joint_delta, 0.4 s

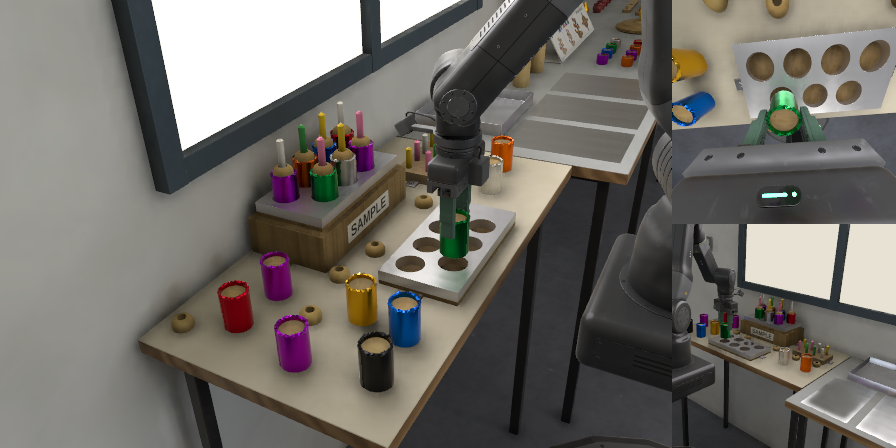R joints -21 25 117 0 39 22, 381 56 100, 0 0 -100, 0 -100 0, 45. Torso joints 424. Base. Camera 60 863 607, 48 -72 -50, -85 -52 -7

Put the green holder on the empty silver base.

R493502497504500504494 B500500500
